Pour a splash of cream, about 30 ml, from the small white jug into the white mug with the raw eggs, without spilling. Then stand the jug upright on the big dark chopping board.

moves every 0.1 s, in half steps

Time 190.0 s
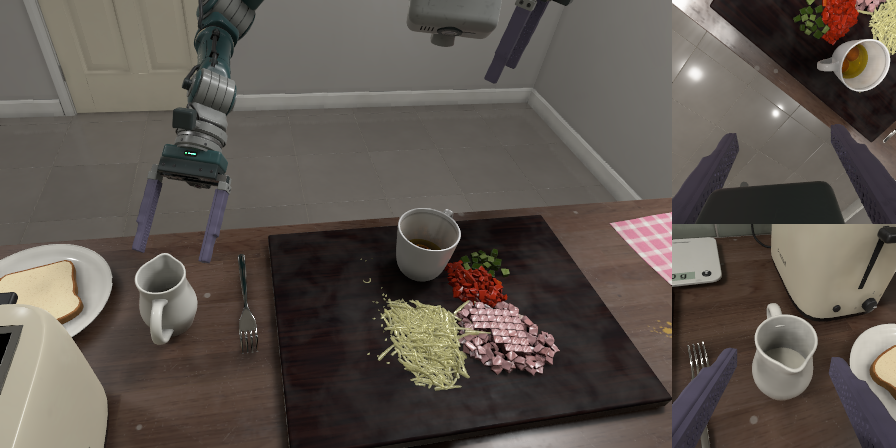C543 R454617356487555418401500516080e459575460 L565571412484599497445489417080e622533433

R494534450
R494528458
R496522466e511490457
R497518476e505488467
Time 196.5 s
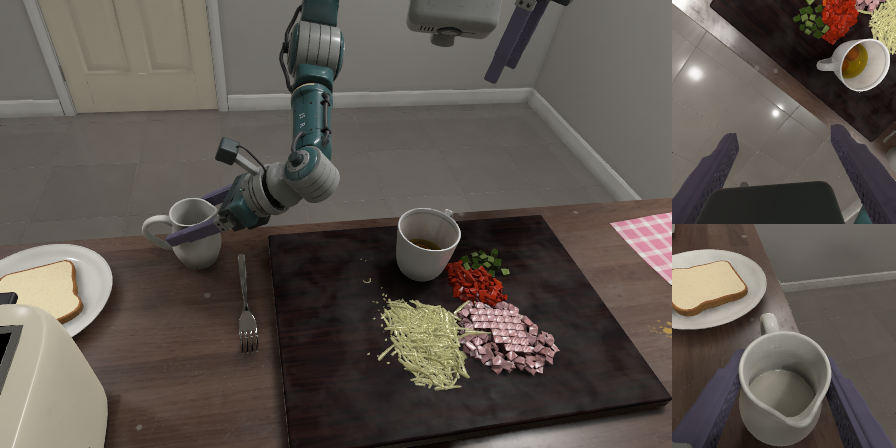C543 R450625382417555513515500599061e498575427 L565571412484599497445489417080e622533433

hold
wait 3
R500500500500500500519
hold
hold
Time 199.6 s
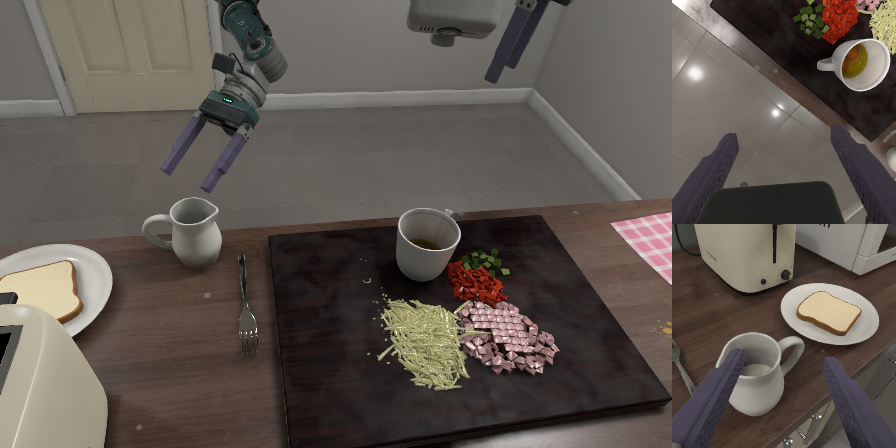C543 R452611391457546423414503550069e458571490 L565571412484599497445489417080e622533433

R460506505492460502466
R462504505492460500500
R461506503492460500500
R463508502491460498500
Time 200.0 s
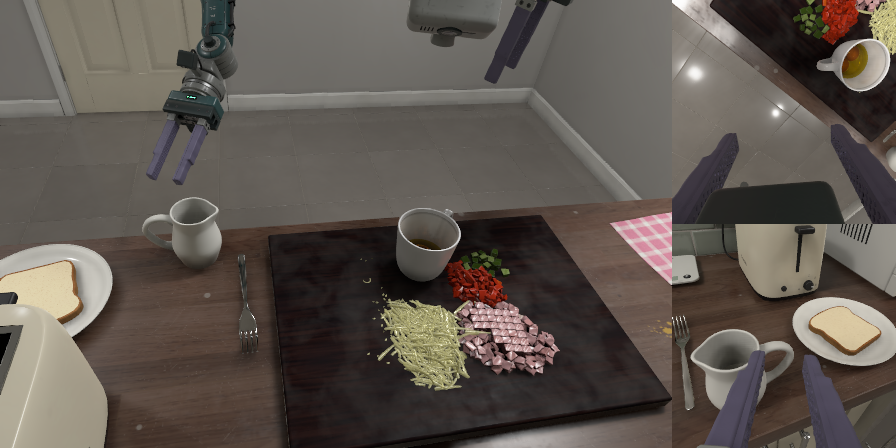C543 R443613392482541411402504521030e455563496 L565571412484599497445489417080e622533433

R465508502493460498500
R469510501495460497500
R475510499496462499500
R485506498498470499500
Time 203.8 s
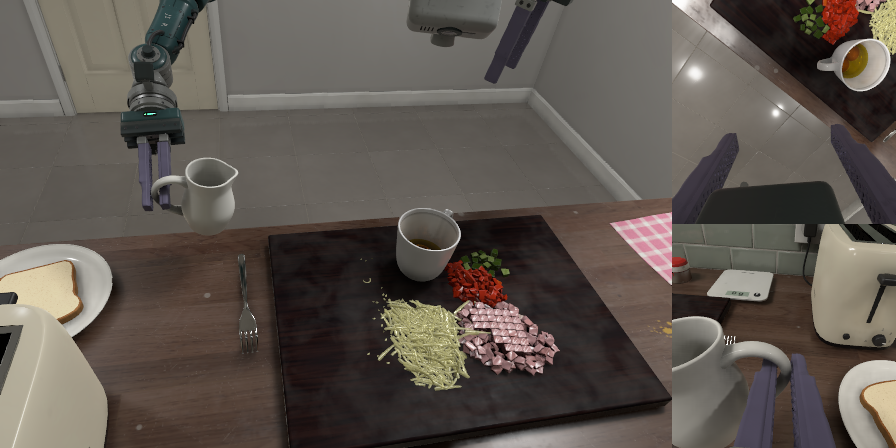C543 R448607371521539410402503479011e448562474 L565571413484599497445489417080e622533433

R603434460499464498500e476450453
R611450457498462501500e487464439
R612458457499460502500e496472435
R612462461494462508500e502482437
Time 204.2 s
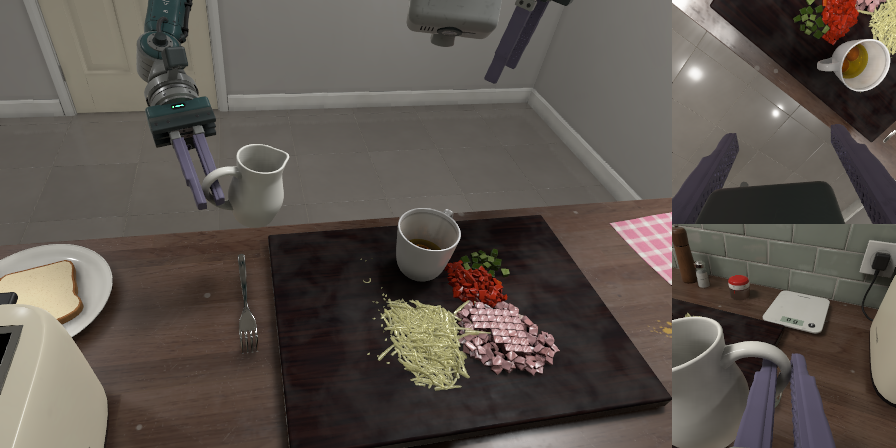C543 R469597363542538418411503455011e445554464 L565571413484599497445489417080e622533433

R606464465490464515500
R600470471485466519500
R598472472481468522500
R597474474479472523500
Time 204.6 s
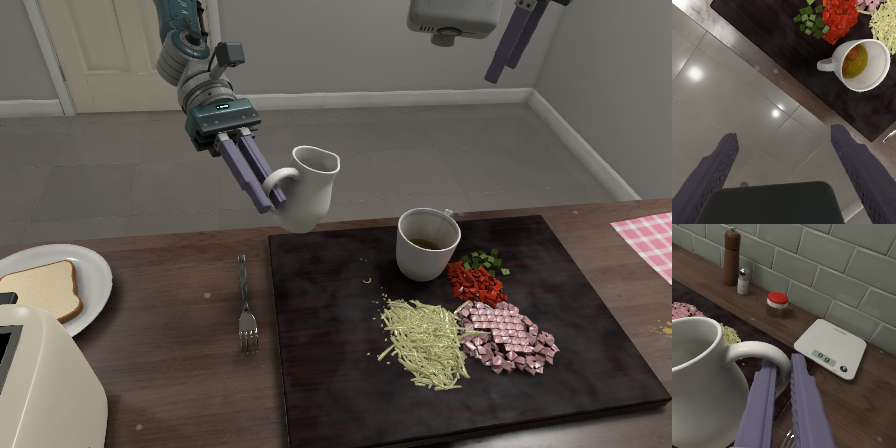C543 R492590356556538427426484435011e447553453 L565571413484599497445489417080e622533433

R595474476478474523500
R596478480475474522500
R601480481473474522500
R606484484473478520500
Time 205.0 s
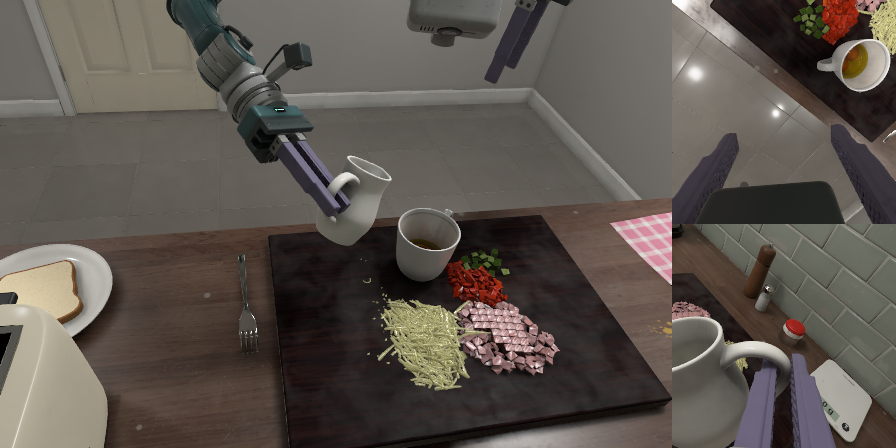C543 R508587352562536430440464429011e451556445 L565571413484599497445489417080e622533433

R608486483475480520500
R604494484479484514500
R587498485486490510500
R555502490
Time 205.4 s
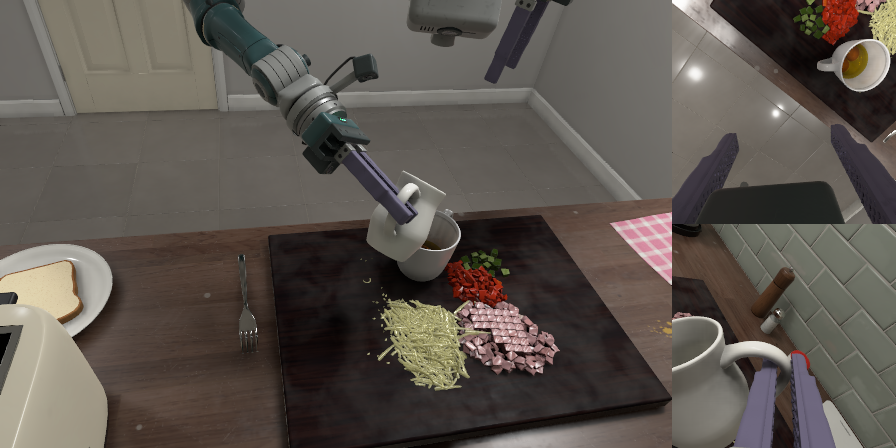C543 R529586348565533432453447430011e459559436 L565571413484599497445489417080e622533433

hold
hold
hold
R500498500
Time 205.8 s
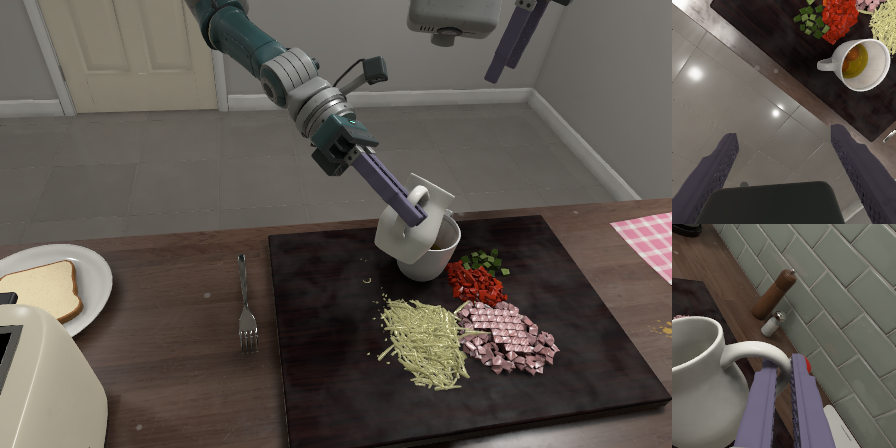C543 R530586348565533432453447430011e460559435 L565571413484599497445489417080e622533433

hold
hold
hold
hold
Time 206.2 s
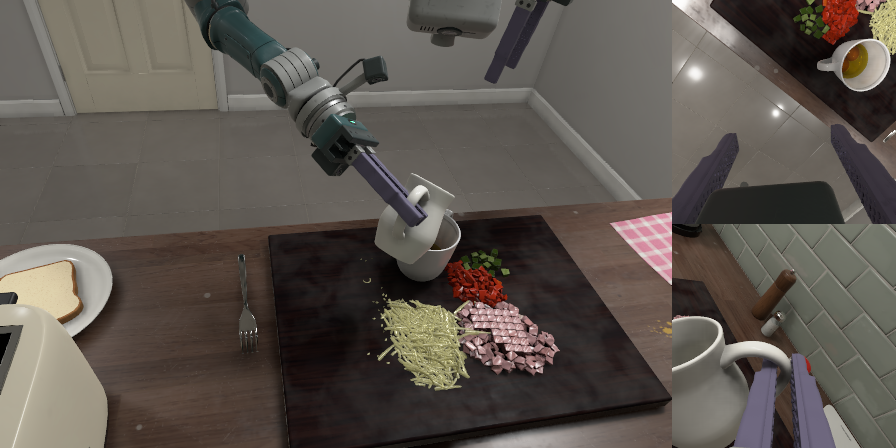C543 R530586348565533432453447430011e460559435 L565571413484599497445489417080e622533433

hold
hold
hold
hold
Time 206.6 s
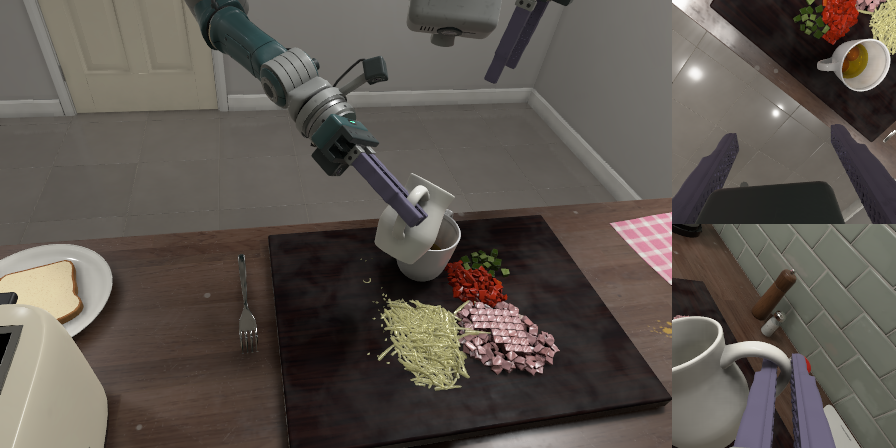C543 R530586348565533432453447430011e460559435 L565571413484599497445489417080e622533433

R501498504489500505500
R505494509477500513500
R507492517469502515500
R509490518467502514500
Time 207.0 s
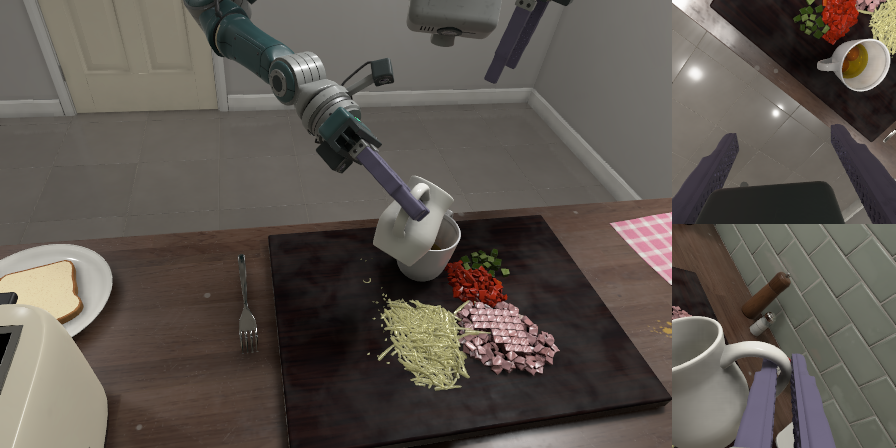C543 R531585349563528428457435437011e461563437 L565571413484599497445489417080e622533433

R509492522462504513500
R509492522462502513500
R510494526462502513500
R512492526463500515500e528552546
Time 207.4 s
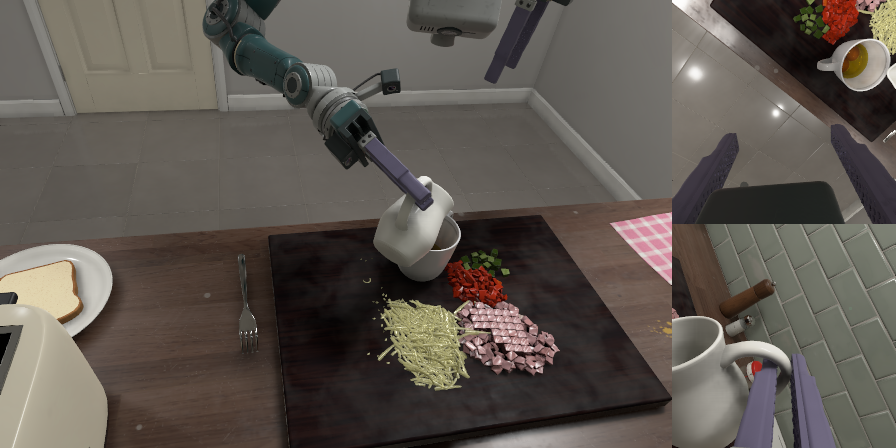C543 R533584355559513420464416460011e464574446 L565571412484599497445489417080e622533433

R514494527463500517500
R516492527466500520500
R519488528467500522500
R520484527469500522500
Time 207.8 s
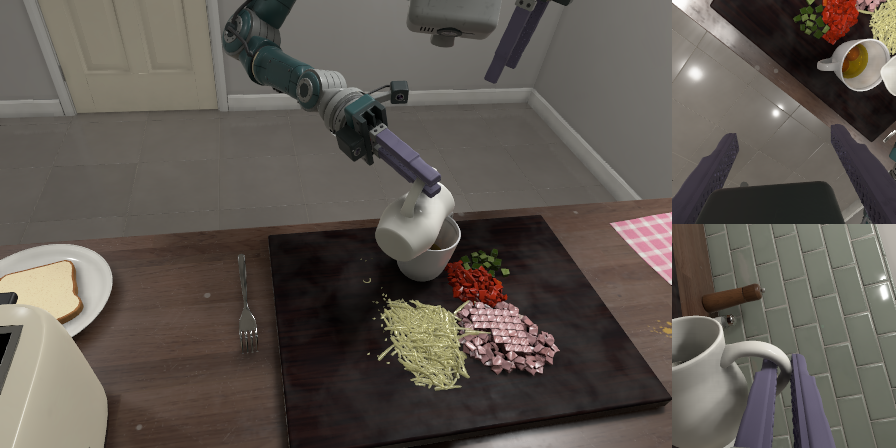C543 R536582360558503418478404481011e470582454 L565571413484599497445489417080e622533433

R523484529467500522500
R523484529467500522500
R523488531469500522500
R521490529469500522500
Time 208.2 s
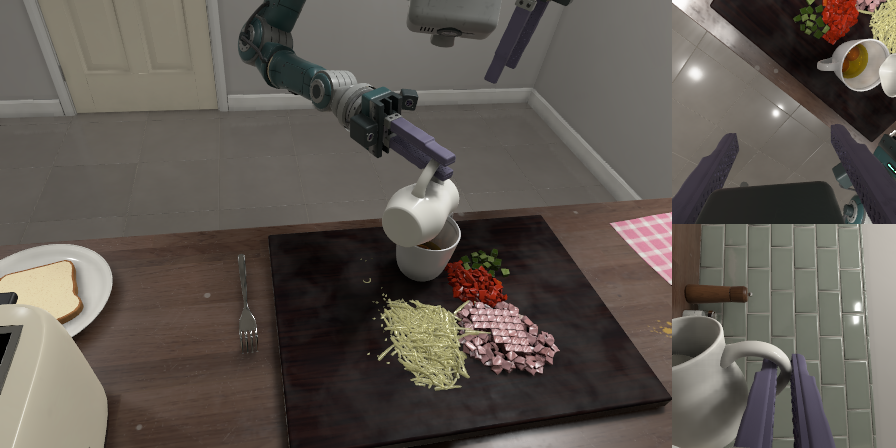C543 R541580366558494419493400502011e475587460 L565571413484599497445489417080e622533433

R520492525473498520500
R517494522478498517500
R513496517481500514500
R510498514484500511500
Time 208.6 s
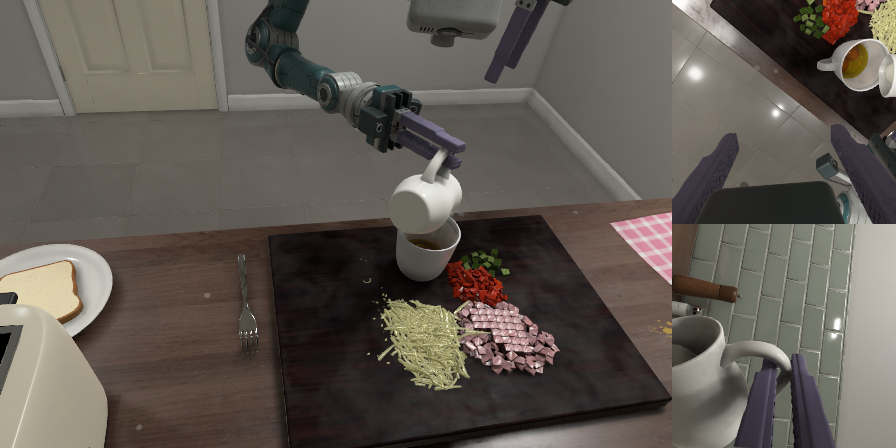C543 R544579370559488420504402517011e477589464 L565571413484599497445489417080e622533433

R507500508490500507500
R503498503
hold
hold
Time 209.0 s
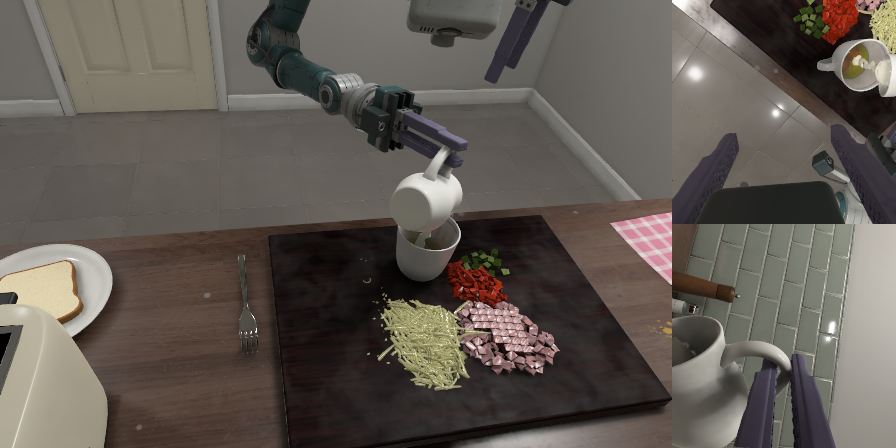C543 R545579371559487421506402520011e478589465 L565571413484599497445489417080e622533433

hold
hold
hold
hold
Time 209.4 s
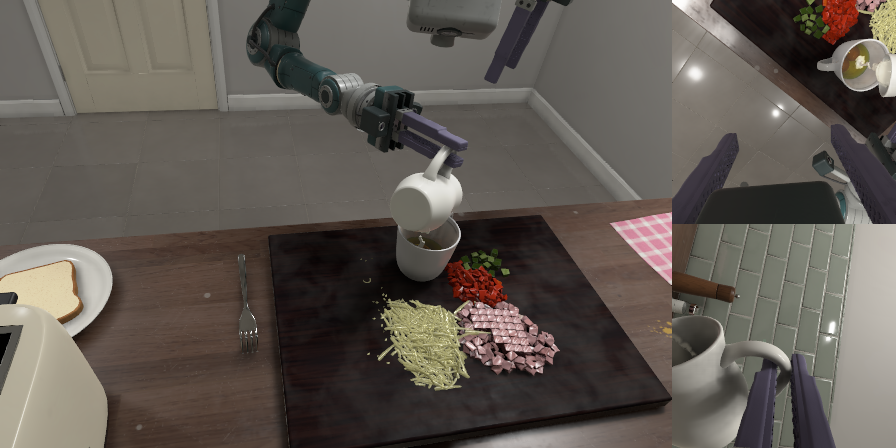C543 R545579371559487421506402520011e478589465 L565571413484599497445489417080e622533433

hold
hold
hold
hold
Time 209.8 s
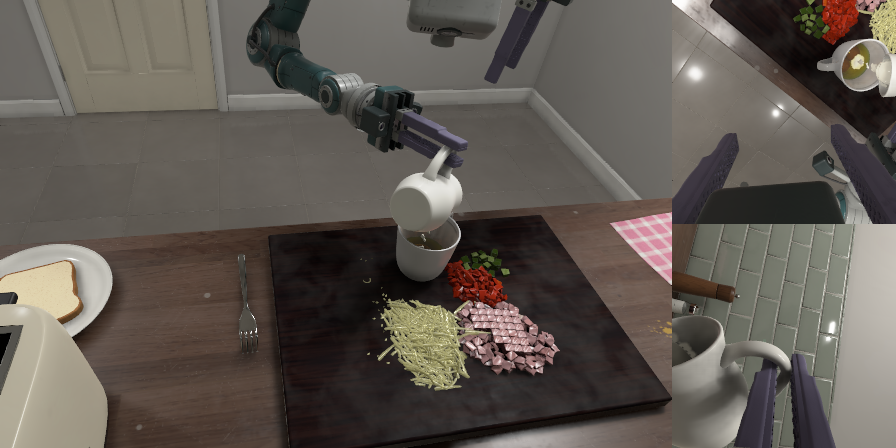C543 R545579371559487421506402520011e478589465 L565571413484599497445489417080e622533433

hold
hold
hold
hold
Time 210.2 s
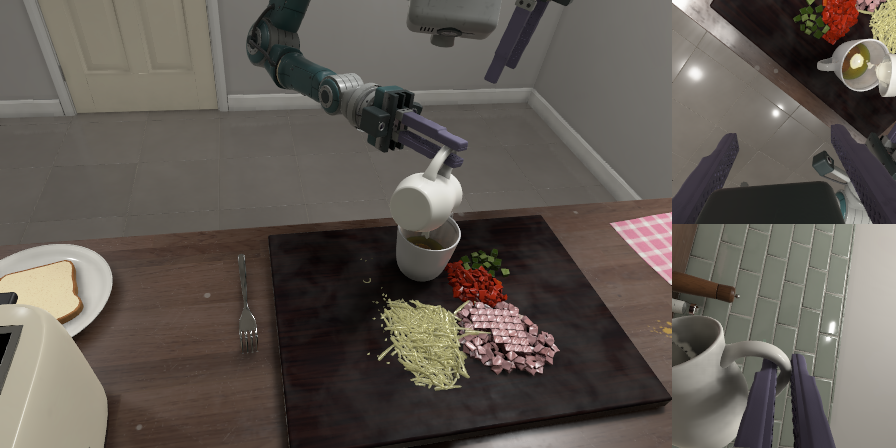C543 R545579371559487421506402520011e478589465 L565571413484599497445489417080e622533433

hold
hold
hold
hold
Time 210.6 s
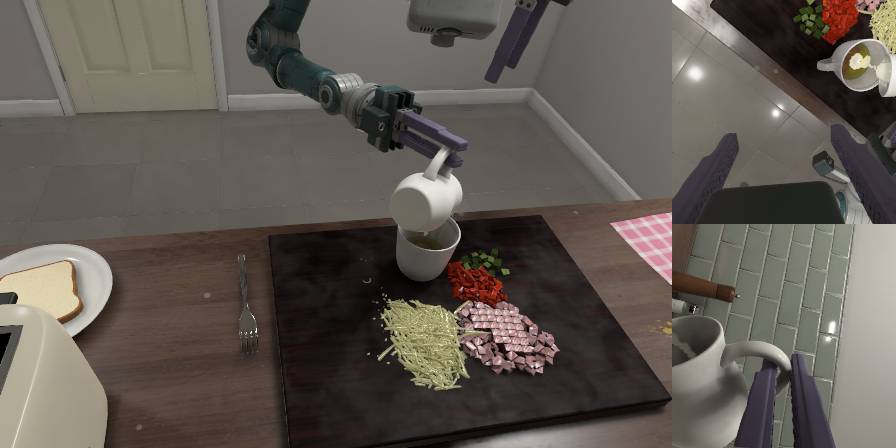C543 R545579371559487421506402520011e478589465 L565571413484599497445489417080e622533433

hold
hold
hold
hold
